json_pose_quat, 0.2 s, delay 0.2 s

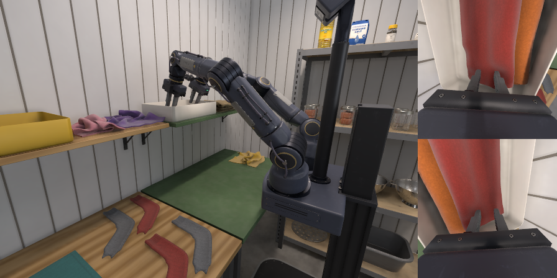R 649 11 482, 44 0 -90, 90 0 44, 30. L 624 217 477, 34 -1 -94, -94 0 -34, 30. Base. Camera -92 904 585, 56 -79 -27, -82 -58 1
{"right": {"position": [0.649, 0.011, 0.482], "rotation": [0.160, 0.687, 0.690, 0.160], "gripper": 0.030}, "left": {"position": [0.624, 0.217, 0.477], "rotation": [0.120, -0.697, 0.697, -0.123], "gripper": 0.030}, "base": [0.000, 0.000, 0.000]}

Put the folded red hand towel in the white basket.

{"right": {"position": [0.649, 0.010, 0.478]}, "left": {"position": [0.625, 0.216, 0.474]}}
